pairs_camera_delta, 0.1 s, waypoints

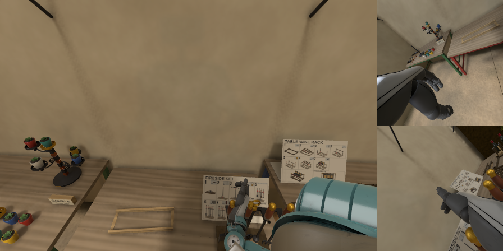R 175 259 672, -39 -49 78, 92 -21 33, 0, tips 65 95 80, 23 80 105, 5 85 111. L -373 770 137, 0 84 54, 65 41 -64, 49, tips 15 -15 124, 21 -79 126, 4 -79 125. Base. Head -41 33. Camera 1705, 0 -84 -54

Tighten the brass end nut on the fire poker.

R: position x=+18 y=+8 z=-16 rotation rx=-0.1 ry=-15.1 rz=-9.7 thumb thumb_x=+0 thumb_y=+0 thumb_z=+1 index index_x=+0 index_y=+0 index_z=+0 middle middle_x=+0 middle_y=+0 middle_z=+0 | L: position x=+0 y=+1 z=+0 rotation rx=-0.1 ry=-0.1 rz=+0.0 thumb thumb_x=+0 thumb_y=+1 thumb_z=+0 index index_x=+0 index_y=+0 index_z=+0 middle middle_x=+0 middle_y=+0 middle_z=+0 | base forward=+0 left=+0 turn_left=+0.0 | head pan=+0.8 tilt=+0.0
